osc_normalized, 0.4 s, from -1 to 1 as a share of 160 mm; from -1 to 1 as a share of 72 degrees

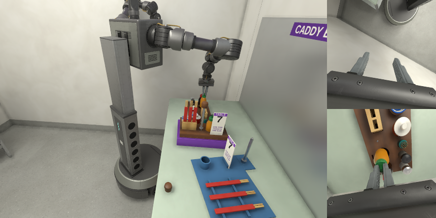R 432 -335 976, 0 0 -100, -69 73 0, 10. L 409 239 1284, 0 0 -100, -86 51 0, 60. Base. Camera -558 -967 1507, 57 64 -51, 75 -66 0

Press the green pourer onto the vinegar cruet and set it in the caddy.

[-0.013, 0.026, -0.007, -0.002, 0.000, 0.007, 1.00, 0.000, 0.000, 0.000, 0.000, 0.000, 0.000, -0.09, 0.000, 0.000, 0.000]
